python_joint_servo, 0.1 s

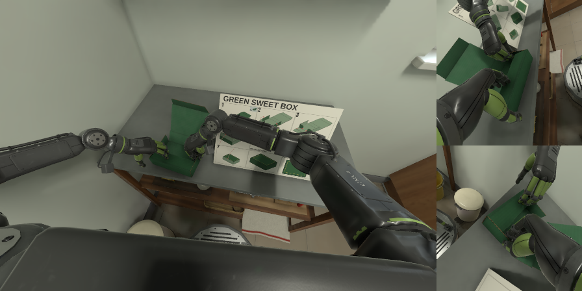R joints 63 4 -83 73 78 -59 -27, 422 125 858, -4 -11 -99, -3 99 -11, 0, tips 19 40 123, 22 52 125, 4 48 123, -11 43 120, -27 49 109. L joints 51 80 -79 110 106 -34 -50, 380 294 880, 3 -5 -100, -49 87 -6, 80, tips 15 1 124, 21 -93 126, 4 -94 126, -13 -96 122, -28 -96 107. Torso joints 476. Base. Head 5 55. Camera 92 8 1434, 57 5 -82, 9 -100 0
right.servo_j([1.096, 0.071, -1.453, 1.276, 1.370, -1.037, -0.476])
right.gripper.move(0.000)
right.move_thumb(0.019, 0.040, 0.123)
right.move_index(0.022, 0.052, 0.125)
right.move_middle(0.004, 0.048, 0.123)
right.move_ring(-0.011, 0.043, 0.120)
right.move_little(-0.027, 0.049, 0.109)
left.servo_j([0.885, 1.395, -1.370, 1.915, 1.850, -0.601, -0.876])
left.gripper.move(0.080)
left.move_thumb(0.015, 0.001, 0.124)
left.move_index(0.021, -0.093, 0.126)
left.move_middle(0.004, -0.094, 0.126)
left.move_ring(-0.013, -0.096, 0.122)
left.move_little(-0.028, -0.096, 0.107)
torso.move(0.476)
base.move(0.000, 0.000, 0.000)
head.move(0.086, 0.961)

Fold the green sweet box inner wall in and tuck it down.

right.servo_j([1.083, 0.069, -1.462, 1.259, 1.362, -1.026, -0.486])
right.move_thumb(0.020, 0.074, 0.104)
right.move_index(0.019, 0.031, 0.115)
right.move_middle(0.005, 0.041, 0.120)
right.move_ring(-0.012, 0.043, 0.119)
left.servo_j([0.887, 1.391, -1.373, 1.913, 1.836, -0.606, -0.860])
left.gripper.move(0.078)
left.move_thumb(0.015, -0.002, 0.124)
left.move_index(0.021, -0.092, 0.125)
left.move_middle(0.004, -0.092, 0.125)
left.move_ring(-0.013, -0.093, 0.122)
left.move_little(-0.028, -0.094, 0.108)
